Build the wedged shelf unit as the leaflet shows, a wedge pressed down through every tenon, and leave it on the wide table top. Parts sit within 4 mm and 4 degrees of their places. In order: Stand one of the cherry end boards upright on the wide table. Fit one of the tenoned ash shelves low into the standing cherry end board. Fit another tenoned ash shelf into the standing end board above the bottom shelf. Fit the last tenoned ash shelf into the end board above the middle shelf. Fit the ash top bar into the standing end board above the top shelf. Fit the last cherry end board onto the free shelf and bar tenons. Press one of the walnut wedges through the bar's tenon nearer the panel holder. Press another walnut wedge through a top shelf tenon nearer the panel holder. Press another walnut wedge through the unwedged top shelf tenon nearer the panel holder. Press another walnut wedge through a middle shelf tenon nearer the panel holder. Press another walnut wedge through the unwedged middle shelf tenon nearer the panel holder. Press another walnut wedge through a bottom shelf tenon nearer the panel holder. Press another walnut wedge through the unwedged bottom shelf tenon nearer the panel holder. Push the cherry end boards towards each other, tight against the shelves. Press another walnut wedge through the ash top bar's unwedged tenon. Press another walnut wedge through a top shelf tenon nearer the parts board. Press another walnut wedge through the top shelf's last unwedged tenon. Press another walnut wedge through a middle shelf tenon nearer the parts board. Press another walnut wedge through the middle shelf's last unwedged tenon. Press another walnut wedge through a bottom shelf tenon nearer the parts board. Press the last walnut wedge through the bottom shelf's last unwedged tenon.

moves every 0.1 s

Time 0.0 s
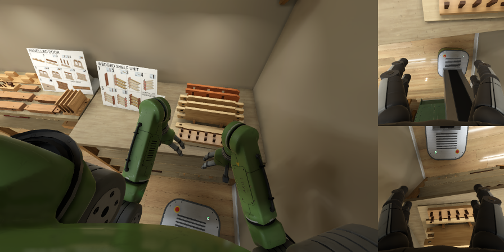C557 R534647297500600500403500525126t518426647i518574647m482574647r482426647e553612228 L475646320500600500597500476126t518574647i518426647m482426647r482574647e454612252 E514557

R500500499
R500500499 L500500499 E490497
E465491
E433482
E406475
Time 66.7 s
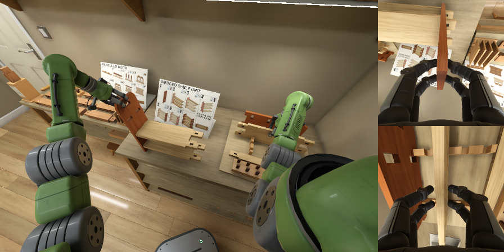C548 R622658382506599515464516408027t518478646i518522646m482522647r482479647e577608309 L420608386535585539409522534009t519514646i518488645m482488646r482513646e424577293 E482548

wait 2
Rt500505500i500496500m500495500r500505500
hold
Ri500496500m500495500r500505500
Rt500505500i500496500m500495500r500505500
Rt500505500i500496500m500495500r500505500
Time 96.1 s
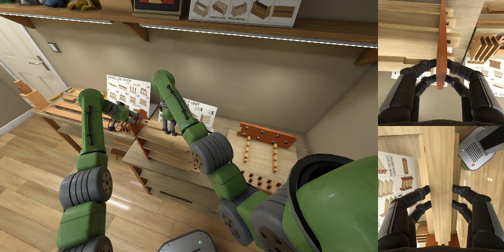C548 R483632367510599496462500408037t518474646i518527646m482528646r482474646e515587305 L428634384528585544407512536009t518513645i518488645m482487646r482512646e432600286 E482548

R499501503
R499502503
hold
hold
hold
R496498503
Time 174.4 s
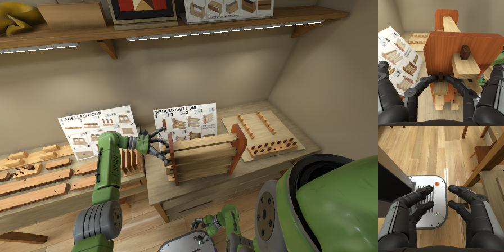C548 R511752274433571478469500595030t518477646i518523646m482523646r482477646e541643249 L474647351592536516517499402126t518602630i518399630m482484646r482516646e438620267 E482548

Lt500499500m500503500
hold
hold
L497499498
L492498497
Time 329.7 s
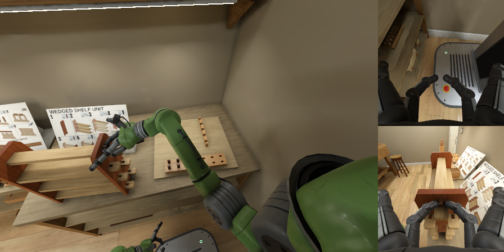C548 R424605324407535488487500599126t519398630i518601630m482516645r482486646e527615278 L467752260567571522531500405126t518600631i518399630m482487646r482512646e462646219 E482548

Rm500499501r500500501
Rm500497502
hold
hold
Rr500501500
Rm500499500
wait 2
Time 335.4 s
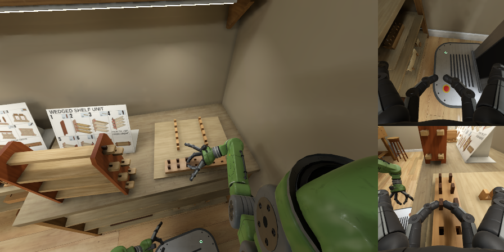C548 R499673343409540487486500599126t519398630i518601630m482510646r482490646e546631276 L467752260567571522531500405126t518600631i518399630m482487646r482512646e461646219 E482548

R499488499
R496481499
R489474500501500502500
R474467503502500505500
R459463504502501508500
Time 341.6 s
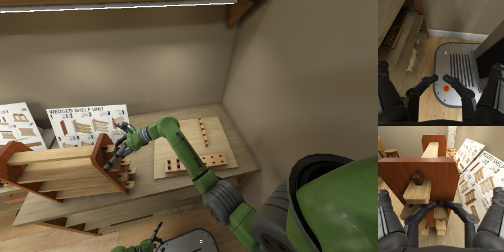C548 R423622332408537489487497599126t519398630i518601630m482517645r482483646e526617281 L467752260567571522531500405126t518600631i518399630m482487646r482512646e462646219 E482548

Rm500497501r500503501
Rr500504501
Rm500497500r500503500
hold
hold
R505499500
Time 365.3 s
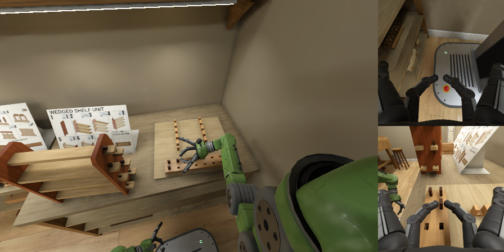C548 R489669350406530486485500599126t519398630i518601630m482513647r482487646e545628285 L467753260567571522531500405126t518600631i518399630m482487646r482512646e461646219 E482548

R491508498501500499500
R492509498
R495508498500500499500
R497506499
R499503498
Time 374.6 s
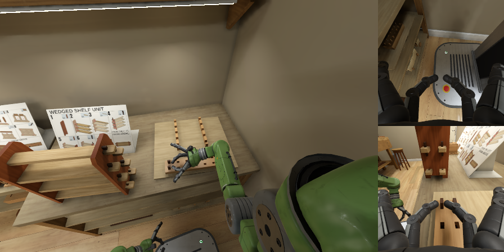C548 R479668339406530486485500599126t519398630i518601630m482513646r482487646e543628274 L467753260567571522531500405126t518600631i518399630m482487646r482512646e461646219 E482548

hold
R495502499
R491505499
R490508499501501500500
R491510499
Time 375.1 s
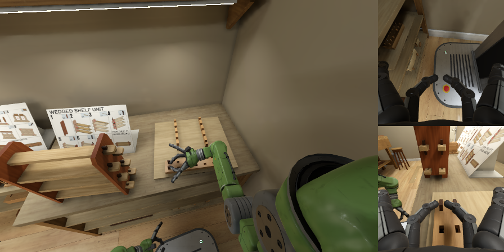C548 R476671339406531486486500599126t519399630i518601630m482513646r482487646e542629274 L467753260567571522531500405126t518600631i518399630m482487646r482512646e461646219 E482548

R494509499
R497506499
R499503499
hold
hold
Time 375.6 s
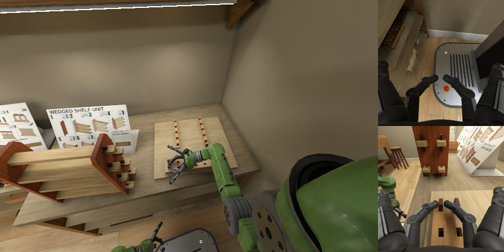C548 R474674339406531487486500599126t519398630i518601630m482513646r482487646e542630275 L467753260567571522531500405126t518600631i518399630m482487646r482512646e461646219 E482548

hold
hold
Rm500489497r500511497
hold
Rm500489496r500511496
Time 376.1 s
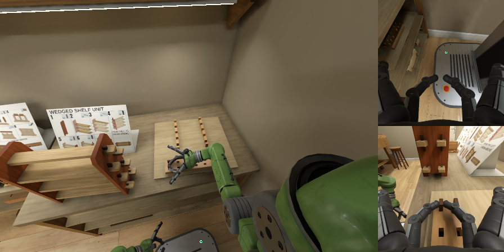C548 R474674339406531487486500599126t519398630i518601630m482511646r482489646e542630275 L467753260567571522531500405126t518600631i518399630m482487646r482512646e461646219 E482548

Rm500485493r500515493
hold
hold
hold
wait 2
R500494500
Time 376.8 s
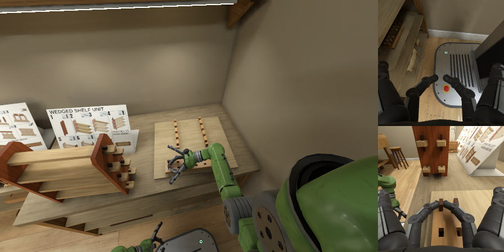C548 R474674339406531487486500599126t519398630i518601630m482510646r482490646e542630275 L467753260567571522531500405126t518600631i518399630m482487646r482512646e461646219 E482548

R500487500
R495479499500499502500
R486474499500499505500
R467474498500500510500
R448479496500501513500e491500504
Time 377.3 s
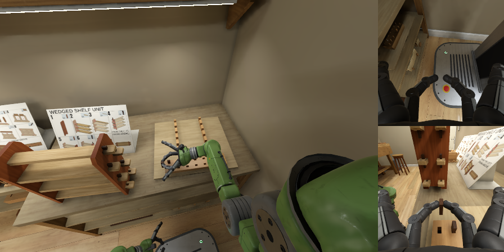C548 R464662339403521486486498599126t519398630i518601630m482510646r482490646e541628274 L467753260567571522531500405126t518600631i518399630m482487646r482512646e461646219 E482548

R436488492500501513500
R432496489500502510500
R440502488500502506500
R451504490500502504500
R465504493
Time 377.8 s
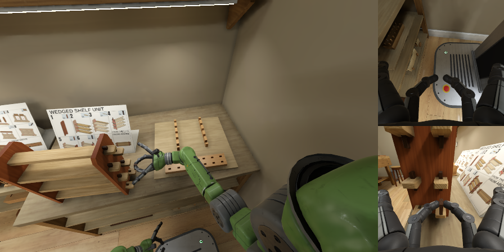C548 R433661334401508488488497599126t519398630i518601630m482510646r482490646e533630278 L467753260567571522531500405126t518600631i518399630m482487646r482512646e461646219 E482548

R476503496
R486502498500500500500
R492502498
hold
hold
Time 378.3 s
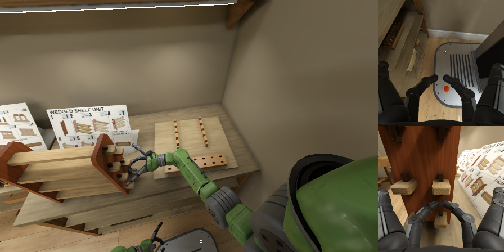C548 R427662333401508488488497599126t519398630i518601630m482510646r482490646e529631280 L467753260567571522531500405126t518600631i518399630m482487646r482512646e461646219 E482548

hold
R500500499
R499501498500501499500
R497502498500501498500
R496503498501500496500
R496504499501500495500
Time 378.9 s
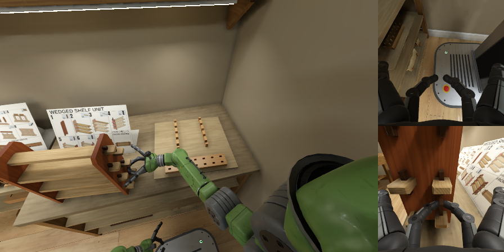C548 R426663333401512489489497599126t519398630i518601630m482510646r482490646e529630280 L467753260567571522531500405126t518600631i518399630m482487646r482512646e461646219 E482548

R497504499501500496500
R498504499501500495500
R498504499501500495500
R498503499500500495500
R498501499500500496500
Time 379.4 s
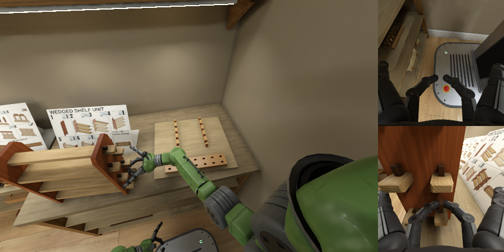C548 R424666333403521489489497599126t519398630i518601630m482510646r482490646e528629280 L467753260567571522531500405126t518600631i518399630m482487646r482512646e461646219 E482548

hold
hold
hold
R500500499501500499500
R499501499501500497500
R498502499501500495500
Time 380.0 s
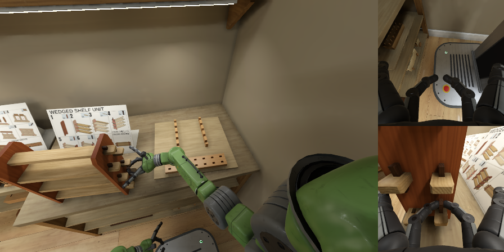C548 R424666332403524490488497599126t519398630i518601630m482510646r482490646e528628280 L467753260567571522531500405126t518600631i518399630m482487646r482512646e461646219 E482548

R498503499501500496500
R499505499501500498500
R501508499
R501508499500500501500
R501508499
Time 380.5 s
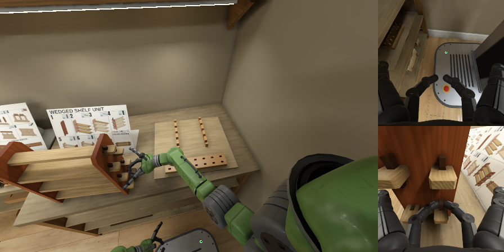C548 R423670332404527490488496599126t519398630i518601630m482510646r482490646e527629281 L467753260567571522531500405126t518600631i518399630m482487646r482512646e461646219 E482548

R501506499500500501500
R501504499
hold
hold
hold
Rm500506500r500494500
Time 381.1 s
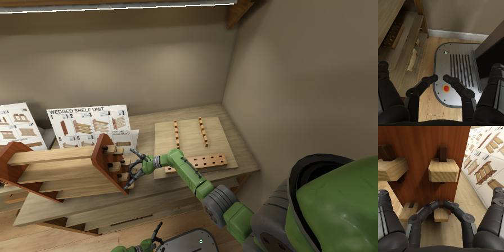C548 R423672332404526490488496599126t519398630i518601630m482510646r482490646e527629281 L467753260567571522531500405126t518600631i518399630m482487646r482512646e461646219 E482548

Rm500508500r500492500
Rm500507499r500493499
R500499500r500496500
R500499500m500499500r500501500
R500499499500500501500m500497501r500503501
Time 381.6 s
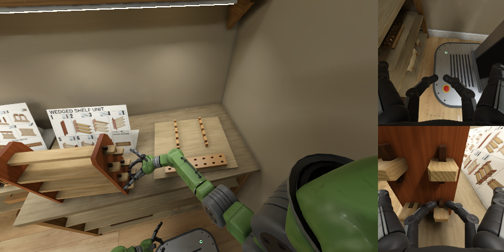C548 R423672332404526490488496599126t519399630i518601630m482516645r482484646e527629281 L467753260567571522531500405126t518600631i518399630m482487646r482512646e461646219 E482548

Rm500496501
Rm500497501r500503501
hold
hold
hold
R505499500
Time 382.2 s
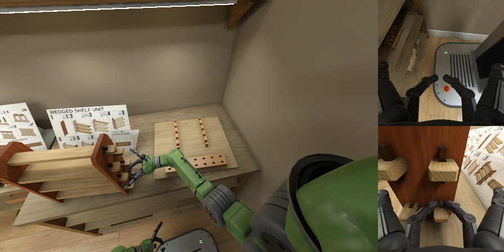C548 R423672332404526490488496599126t519399630i518601630m482513647r482487647e527629281 L467753260567571522531500405126t518600631i518399630m482487646r482512646e461646219 E482548

R511498501
R523496502
R535493504e515497491
R548491509500500499500e518494492 Le501500499
R557489514499499498500
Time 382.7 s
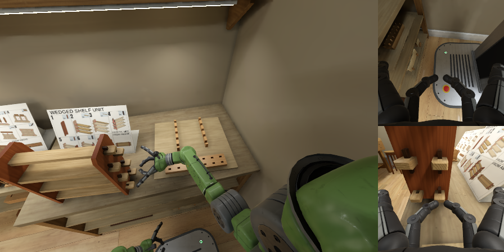C548 R441669336404527490488496599126t519398630i518601630m482513647r482487647e533628277 L467753260567571522531500405126t518600631i518399630m482487646r482512646e461646219 E482548

R563487517499499498500
R564484520499499498500
R562487520498498497500
R557491519498498497500
R543500514
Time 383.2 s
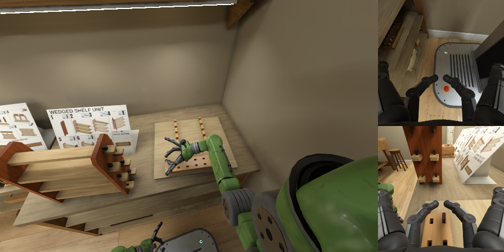C548 R473663346406530488487499599126t519398630i518601630m482513647r482487647e541625279 L467753260567571522531500405126t518600631i518399630m482487646r482512646e461647219 E482548

R528509509499499499500
R513513504
R504511501
hold
hold
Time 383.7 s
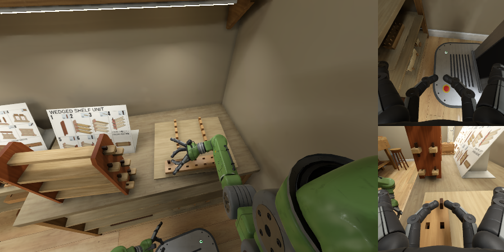C548 R478668348406531486486500599126t519398630i518601630m482513647r482487647e542626283 L467753260567571522531500405126t518600631i518399630m482487646r482512646e461646219 E482548

R500499499
hold
R499500499
R497502499
R495504499501501500500
R492506499
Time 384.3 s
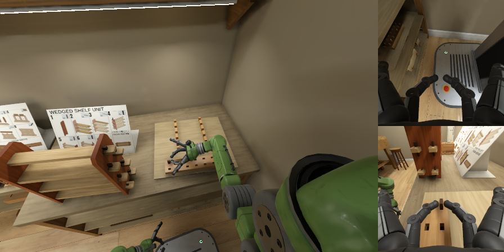C548 R477669348406531487486500599126t519399630i518601630m482513647r482487647e542626283 L467753260567571522531500405126t518600631i518399630m482487646r482512646e461646219 E482548

R491508498500501499500
R492509498
R495508498500501500500
R498506498
R499504499
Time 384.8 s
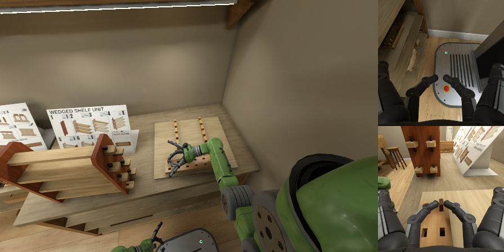C548 R473674347406531488488500599126t519398630i518601630m482513647r482487647e541627283 L467753260567571522531500405126t518600631i518399630m482487646r482512646e461646219 E482548

hold
hold
hold
Rm500490496r500510496
hold
Rm500489496r500511496
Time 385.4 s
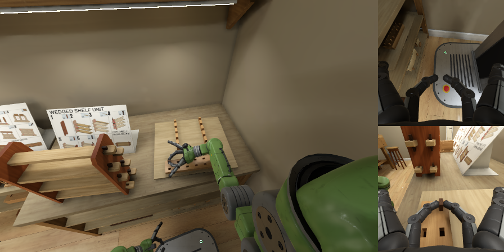C548 R473674347406531488488500599126t519398630i518601630m482511646r482489646e541628283 L467753260567571522531500405126t518600631i518399630m482487646r482512646e461646219 E482548

Rm500487495r500514494
hold
Rm500487494
hold
hold
hold
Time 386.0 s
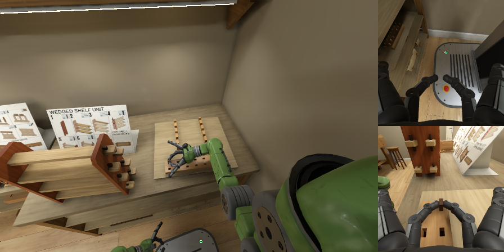C548 R473674347406531488488500599126t519398630i518601630m482510646r482490646e541628283 L467753260567571522531500405126t518600631i518399630m482487646r482512646e461646219 E482548

R500495499
R499489498
R496482497501500501500
R491477494501500503500
R476477486502501507500
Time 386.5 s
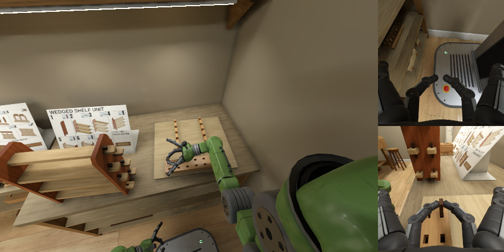C548 R471667346405530489488499599126t519398630i518601630m482510646r482490646e541626280 L467753260567571522531500405126t518600631i518399630m482487646r482512646e461646219 E482548

R461482476502501510500
R452488464501500510500
R450492457500500510500
R452496452500500509500
R458498452500500508500
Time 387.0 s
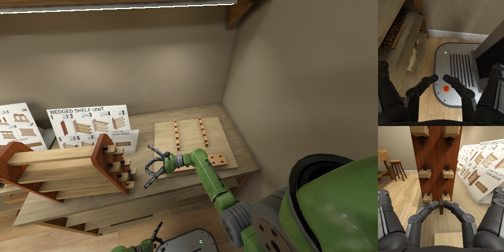C548 R449661330402515490489496599126t519398630i518601630m482510646r482490646e540629267 L467753260567571522531500405126t518600631i518399630m482487646r482512646e461646219 E482548

R464500462499500506500
R469502474e498502497
R475503487500500502500e494500504
R480504495
R487503498
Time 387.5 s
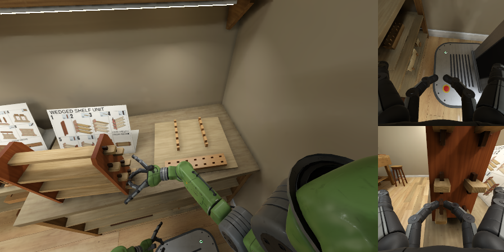C548 R431662316401508490489496599126t519398630i518601630m482510646r482490646e538631265 L467753260567571522531500405126t518600631i518399630m482487646r482512646e461647219 E482548

R493501499
R497500499
hold
hold
hold
R500500500499500499500
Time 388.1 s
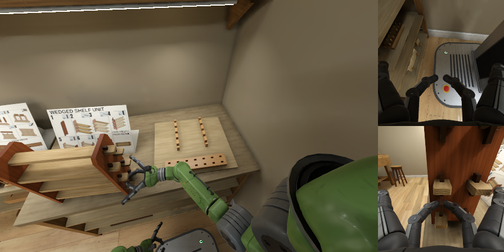C548 R429662315401508490489496599126t519398630i518601630m482510646r482490646e537631266 L467753260567571522531500405126t518600631i518399630m482487646r482512646e461647219 E482548

R499501500497500499500
R498502500497499498500
R497503500499499496500
R497504499500500495500
R497504499500500495500
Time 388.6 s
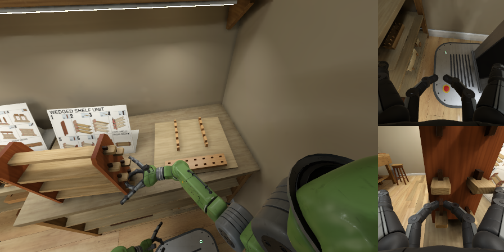C548 R428663316401512489488499599126t519398630i518601630m482510646r482490646e536630267 L467753260567571522531500405126t518600631i518399630m482487646r482512646e461647219 E482548

R497504499500500494500
R497504499501500494500
R498504499501500495500
R498502499501500496500i500499501
Ri500498502
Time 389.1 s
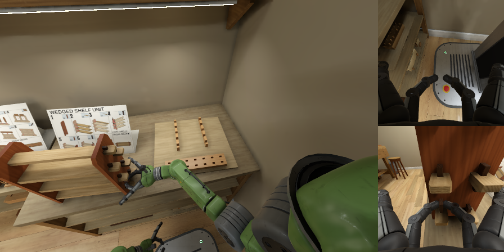C548 R426666315403522489489499599126t519398630i518602629m482510646r482490646e535628268 L467753260567571522531500405126t518600631i518399630m482487646r482512646e461647219 E482548

Ri500497503
R500500499i500495504
Ri500494505
Ri500497502
R499499499500499499500
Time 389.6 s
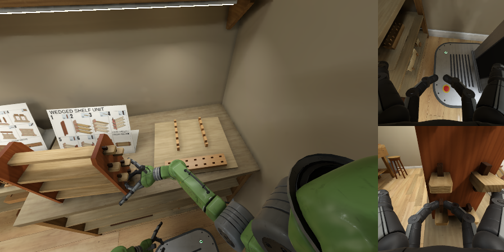C548 R426667315403523489489500599126t519398630i518599632m482510646r482490646e535628267 L467753260567571522531500405126t518600631i518399630m482487646r482512646e461647219 E482548

R498499499500499498500
R498500499501500497500
R498501499501500496500
R498503499501499497500
R498504499501499498500
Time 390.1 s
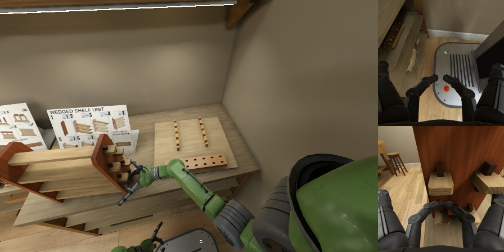C548 R425667315404527489488500599126t519398630i518599632m482510646r482490646e535627268 L467753260567571522531500405126t518600631i518399630m482487646r482512646e461647219 E482548

R499506499i500502498
R500508499500500501500
R500508499i500502499
R500508500500500501500
R500506499
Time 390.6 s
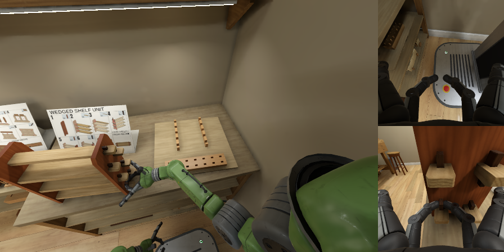C548 R425671315404527488488499599126t519398630i518602630m482510645r482490646e534629269 L467753260567571522531500405126t518600631i518399630m482487646r482512646e461647219 E482548

R500504499
R500501499500500501500
hold
hold
Rm500504500r500496500
